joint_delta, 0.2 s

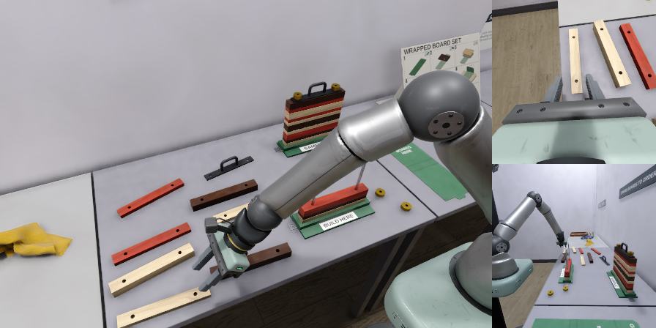R joints -57 40 1 106 103 21 52, 311 586 91, 1 69 -72, 100 -2 0, 46. Torso joints 509. Camera -69 631 777, 68 -28 -68, -39 -92 -1

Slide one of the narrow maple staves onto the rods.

R488537495471561504450500
